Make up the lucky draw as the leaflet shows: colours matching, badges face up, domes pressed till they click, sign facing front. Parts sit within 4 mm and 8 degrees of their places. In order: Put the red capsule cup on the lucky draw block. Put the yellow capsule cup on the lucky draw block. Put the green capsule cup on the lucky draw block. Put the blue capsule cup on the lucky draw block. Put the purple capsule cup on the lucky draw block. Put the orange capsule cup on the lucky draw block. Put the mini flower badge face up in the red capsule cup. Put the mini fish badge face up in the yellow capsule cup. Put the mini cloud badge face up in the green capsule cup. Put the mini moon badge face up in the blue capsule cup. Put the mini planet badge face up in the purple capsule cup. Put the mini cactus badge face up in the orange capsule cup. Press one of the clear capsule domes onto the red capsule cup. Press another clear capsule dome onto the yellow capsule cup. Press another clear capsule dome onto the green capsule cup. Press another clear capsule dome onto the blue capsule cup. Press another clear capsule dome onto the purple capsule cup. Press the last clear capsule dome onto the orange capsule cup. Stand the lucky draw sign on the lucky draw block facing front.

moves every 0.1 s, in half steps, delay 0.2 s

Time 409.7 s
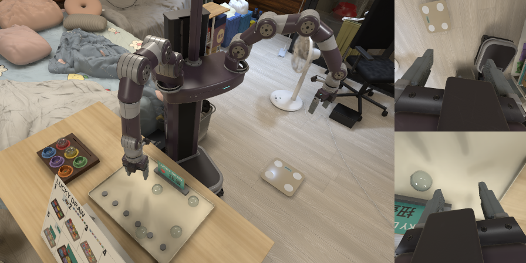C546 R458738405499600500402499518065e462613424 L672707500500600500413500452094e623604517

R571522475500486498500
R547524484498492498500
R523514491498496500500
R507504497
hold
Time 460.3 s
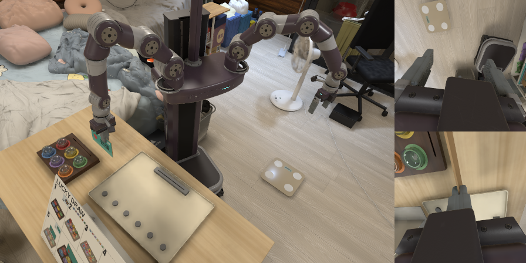C546 R406721442490599495565510575002e427597456 L672707500500600500413500452094e623605517

R403506520499500504500
R425512514
R449518509499502504500
R472512504
hold
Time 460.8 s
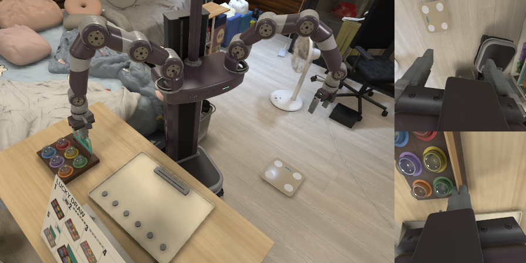C546 R384724446489599495566512575002e418604462 L672707500500600500413500452094e623605517

hold
hold
R500500500
R500502500
R502508500496500501500
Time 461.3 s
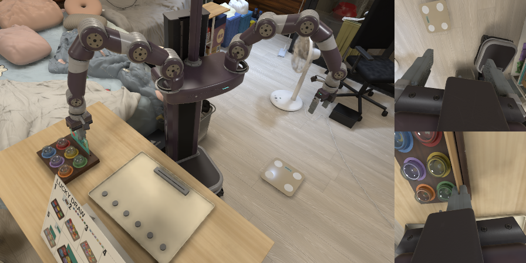C546 R383724446488599495566512574002e417605463 L672707500500600500413500452094e623604517

R502514502493500503500
R502514502
R502508502500500502500
R503508503
R503508505
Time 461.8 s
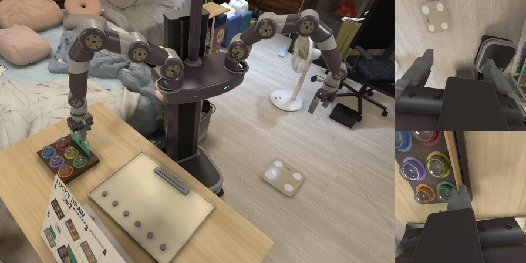C546 R383726446486599491566516574002e416606463 L672707500500600500413500452094e623604517

R505508507502500498500
R505508507505500497500
R505508503510498494500
R504508499512498490500
R501510494513500487500
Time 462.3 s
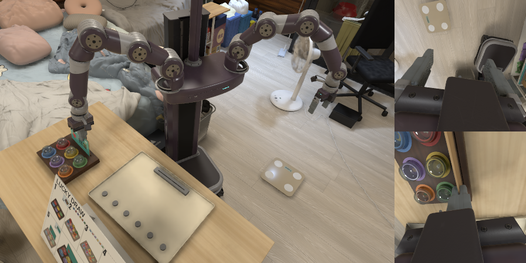C546 R383726446487599493566514574002e416606463 L672707500500600500413500452094e623605517

R500510492515500487500
R495514493508500492500
R497510497500500492500
R497508503495498493500
R497508505495500495500
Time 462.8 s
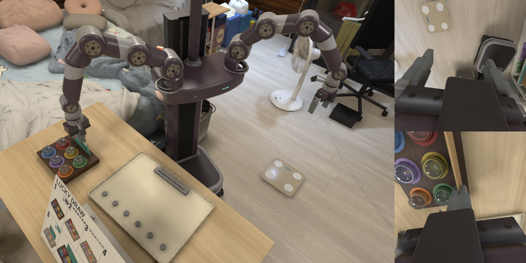C546 R382729445497600501566501575002e415611460 L672707500500600500413500452094e623605517

R499506504
hold
hold
hold
R502506502500498500520
hold
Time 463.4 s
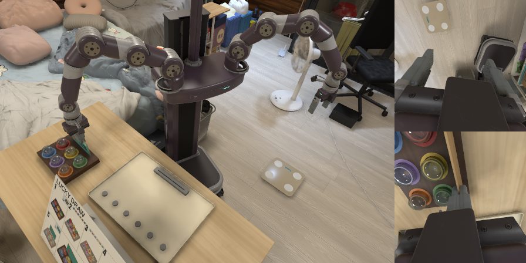C546 R382729445499600499566502575002e414612461 L672707500500600500413500452094e623604517

R500502500500500500500
hold
R500478502
R500444502
R509432506
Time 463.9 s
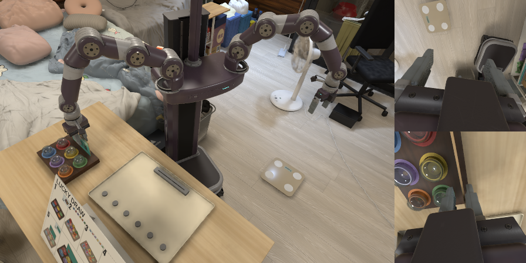C546 R382730445499600499566502575022e413612461 L672707500500600500413500452094e623604517

R521446515
R537462527500500498528
R553468538
R564470545
R566472545
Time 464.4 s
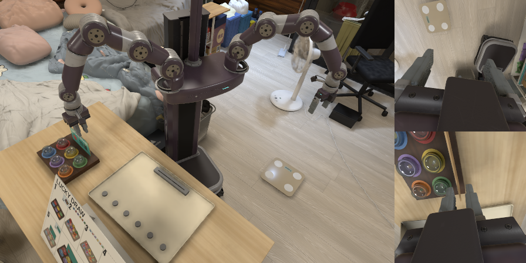C546 R386717448499600499566502575034e420600464 L672707500500600500413500452094e623604517

R559480540
R546490533
R528496521
R512500509
hold
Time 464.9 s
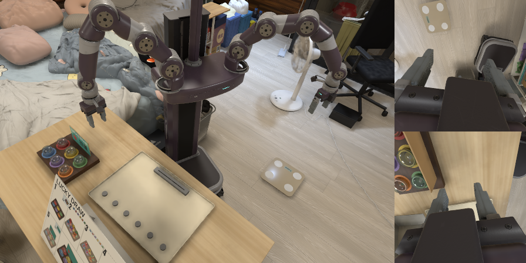C546 R402710460499600498566502575050e428589471 L672707500500600500413500452094e623604517

hold
hold
R486504491
R467510481
R451516471
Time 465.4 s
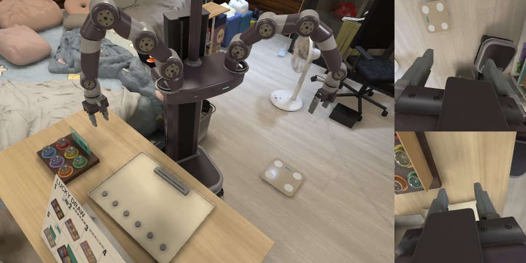C546 R403711460499600499566501575050e427589470 L672707500500600500413500452094e623604517

R443522463500500500482
R437524460502500500500
R439526460
R452526469500500500500
R466524478
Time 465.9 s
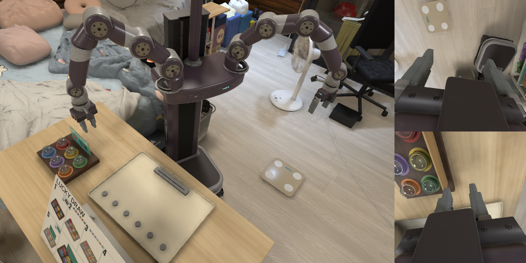C546 R388716450500600500566500575032e419600464 L672707500500600500413500452094e623605517

R482530490
R494536499
R498536500
R497528495
R497516495
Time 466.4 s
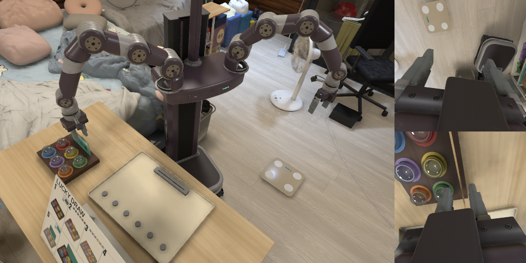C546 R382725446501600500566499575032e415608462 L672707500500600500413500452094e623605517

R497506497
hold
R500498500
R500498500500500500468
hold
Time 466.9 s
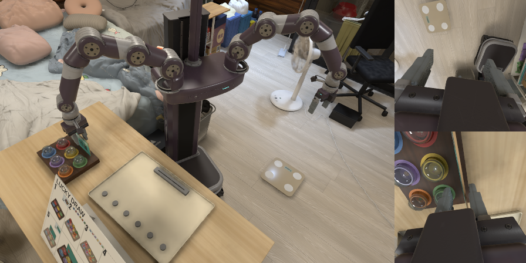C546 R381729445500600500566500575032e414612461 L672707500500600500413500452094e623604517

hold
hold
hold
hold
hold
hold
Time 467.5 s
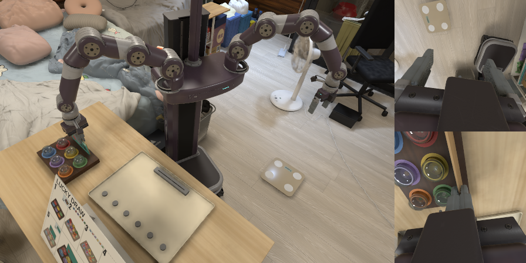C546 R381729445500600500566500575002e414612461 L672707500500600500413500452094e623604517

hold
R502498502498500502500
R503496505
R503496505498500502500
R503498505
R503500503
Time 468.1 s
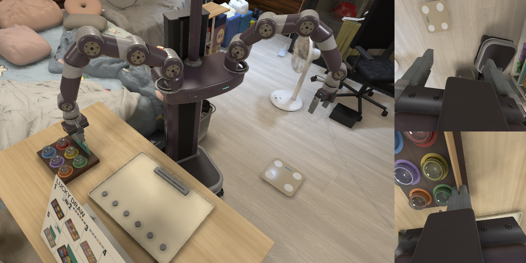C546 R381729446499600499566502575002e414611462 L672707500500600500413500452094e623604517

R502502502
R502504500
R502504500
hold
hold
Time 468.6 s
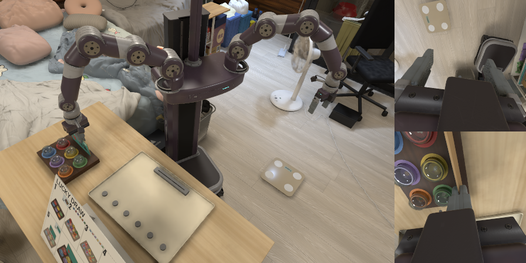C546 R381729446499600498566502575002e414611461 L672707500500600500413500452094e623604517

hold
R502504502500500498520
hold
R500500500
hold
R500478500
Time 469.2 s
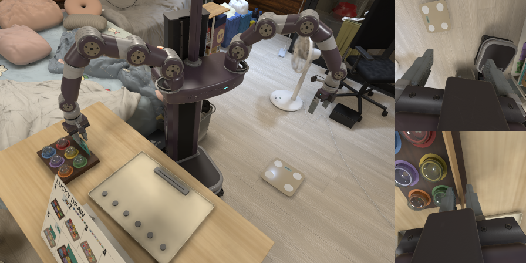C546 R382730446499600499566501575022e413612461 L672707500500600500413500452094e623605517

R500444502
R508432508
R521446515
R537462527500500500528
R553468538
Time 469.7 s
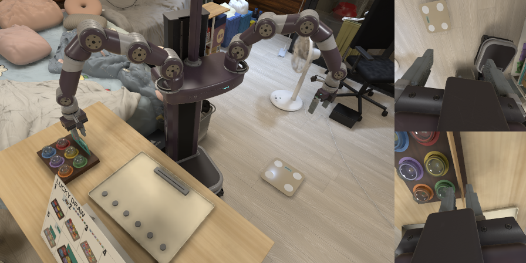C546 R383719447499600498566502575022e418602464 L672707500500600500413500452094e623604517

R562470544
R566472545
R559480540
R545490530
R528498521
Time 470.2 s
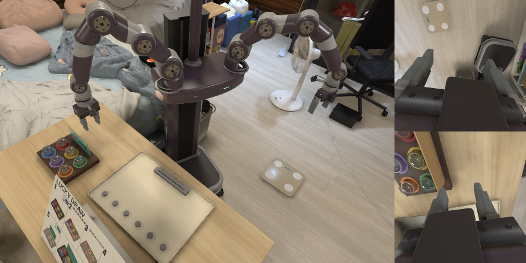C546 R398711457498600498566502575050e427590470 L672707500500600500413500452094e623604517

R512500509
hold
hold
hold
hold
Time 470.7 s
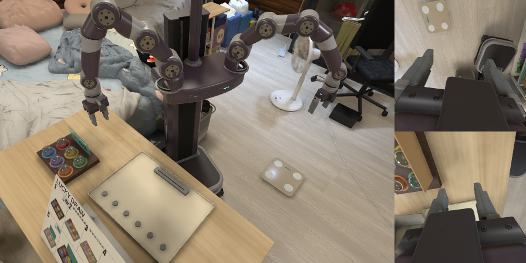C546 R403710460499600498566502575050e428588471 L672707500500600500413500452094e623604517

hold
hold
hold
hold
hold
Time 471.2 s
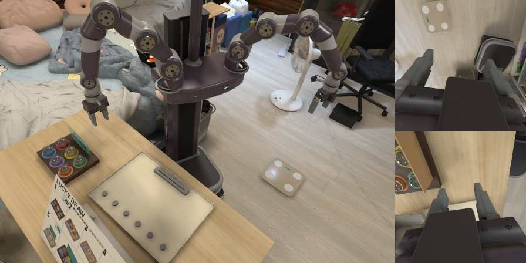C546 R403710460499600499566502575050e428589471 L672707500500600500413500452094e623604517

hold
hold
hold
hold
hold
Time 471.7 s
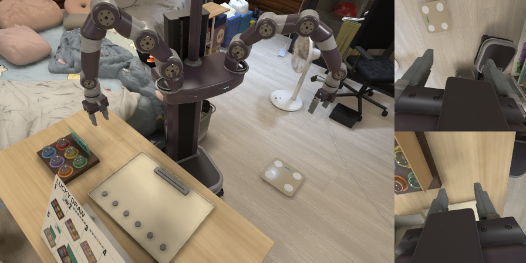C546 R403710460499600499566502575050e428589471 L672707500500600500413500452094e623604517

done
